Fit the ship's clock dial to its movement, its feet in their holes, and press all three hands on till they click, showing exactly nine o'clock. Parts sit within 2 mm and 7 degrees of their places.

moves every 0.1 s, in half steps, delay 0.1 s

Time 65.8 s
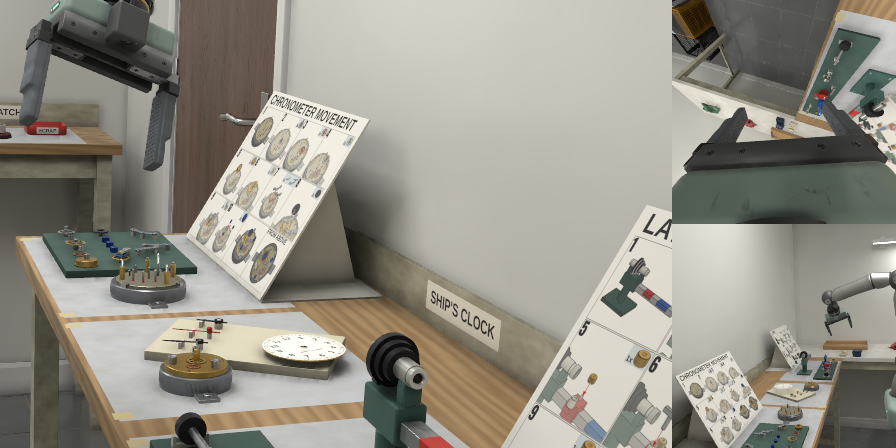C511 R450536492499581442581535548110e362469519

hold
R508504512504506501500
R518508530511518503500
R531520549520530502500
R541534567526538502500
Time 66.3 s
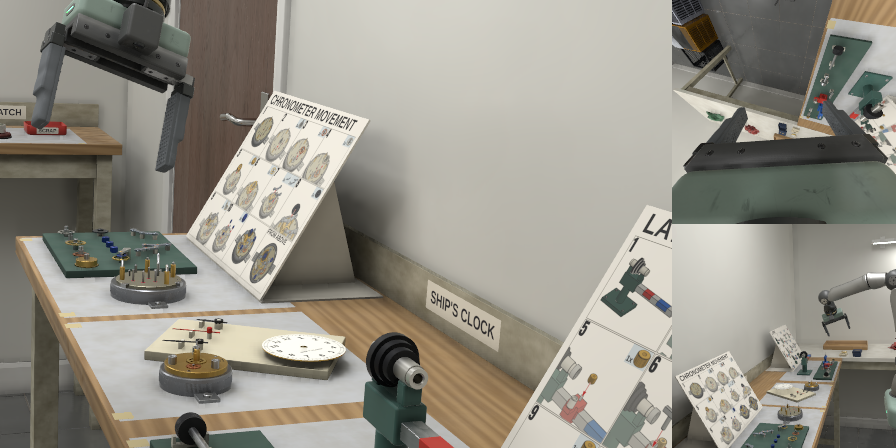C511 R453538498492586450586532540110e370471524

R549548579530544503500
R553556584534546500500
R551560584535548497500
R551560584536548494500
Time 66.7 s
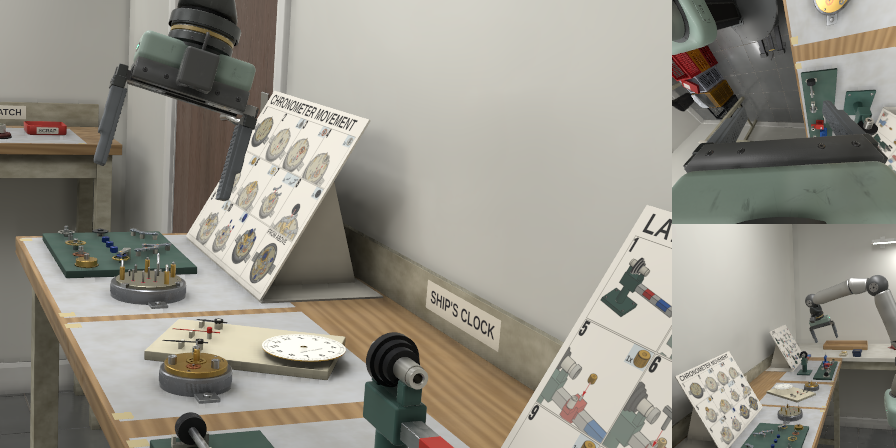C511 R465550516479595478596525515110e388477532

R553562584535546491500
R550560582534544487500
R551560584533544485500
R551560586532544483500
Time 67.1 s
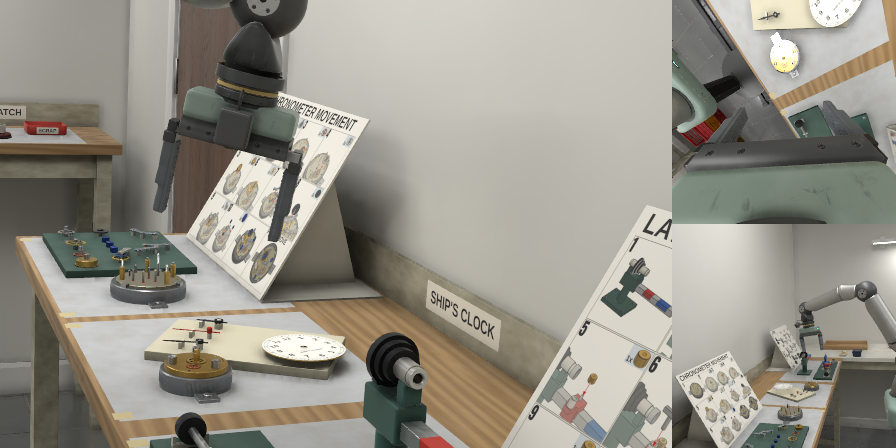C511 R477563534485599509598516486110e398482534

R551560584530544482500
R551560584529542480500e511510515
R551560584528542476500e508510518
R551560584527542474500
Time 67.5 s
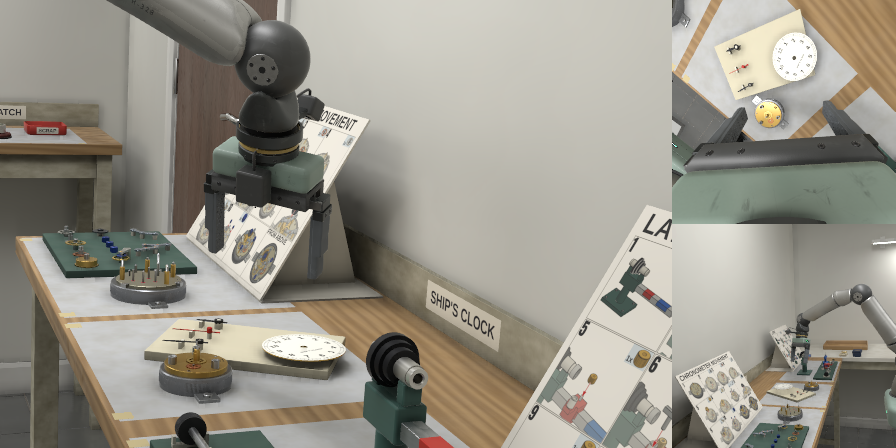C511 R489577553507595532590508457110e402485538

R547556579523538474500
R542556570519534475500
R529548551513524481500
R518538528507514489500
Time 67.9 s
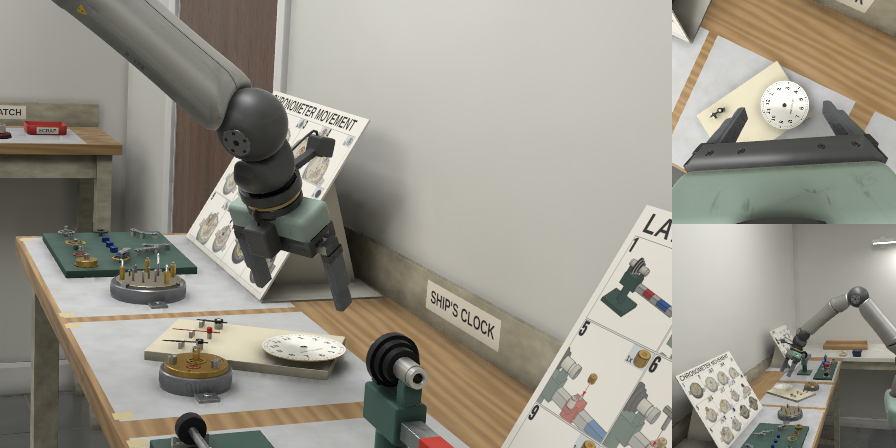C511 R498589568531586540578501437110e405488540

R507524515504506494500
R501508504501502497500
hold
R500500500
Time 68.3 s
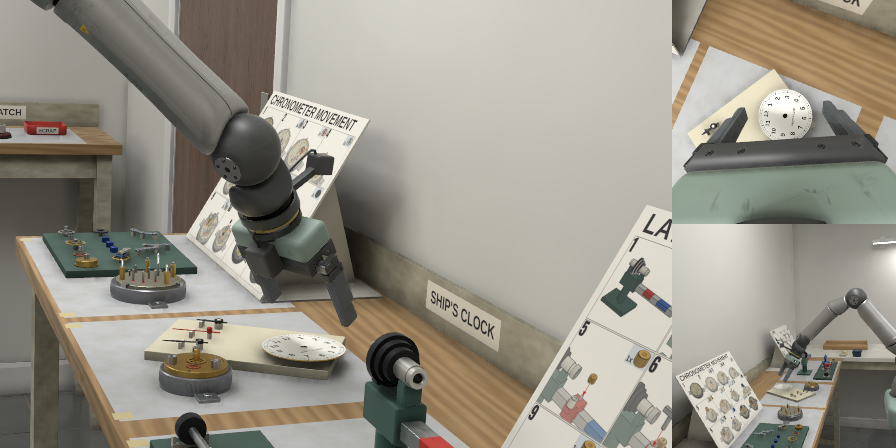C511 R499592569534585540576500435110e406489541

hold
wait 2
R497512499
R497524499
R497536499
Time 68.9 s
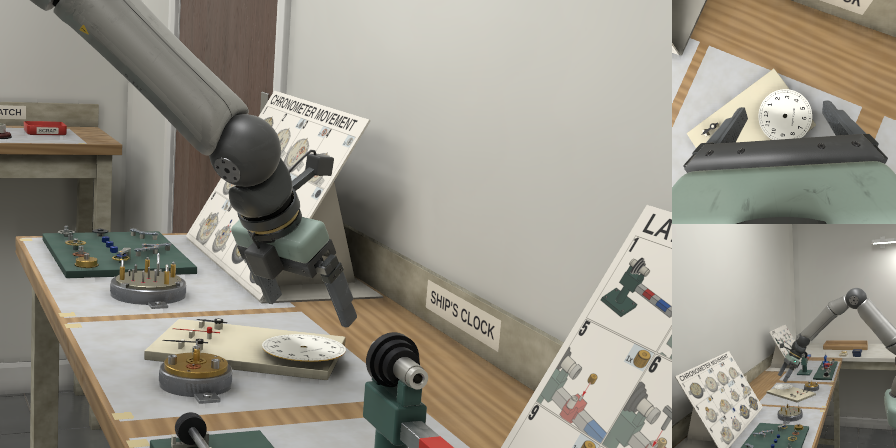C511 R499594569534585540576500435110e407490540

R497542499
R500540500
R500530500
R500518500
